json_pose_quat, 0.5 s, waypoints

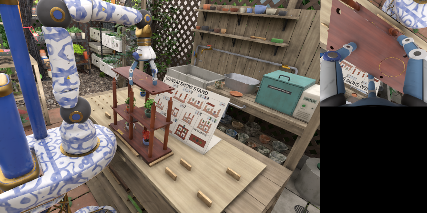R 368 -42 347, 1 -19 -98, -1 98 -19, 114, tips 0 -54 149, 65 28 148, -64 28 147. Base. Camera -127 -695 640, 60 66 -46, 77 -64 8
{"arm": {"position": [0.368, -0.042, 0.347], "rotation": [0.003, -0.003, 0.995, -0.095], "gripper": 0.114, "thumb": [0.000, -0.054, 0.149], "index": [0.065, 0.028, 0.148], "middle": [-0.064, 0.028, 0.147]}, "base": [0.000, 0.000, 0.000]}

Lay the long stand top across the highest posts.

{"arm": {"position": [0.363, -0.051, 0.345], "rotation": [0.003, -0.003, 0.996, -0.092], "gripper": 0.100, "thumb": [0.000, -0.053, 0.149], "index": [0.038, 0.022, 0.150], "middle": [-0.036, 0.021, 0.149]}, "base": [0.000, 0.000, 0.001]}
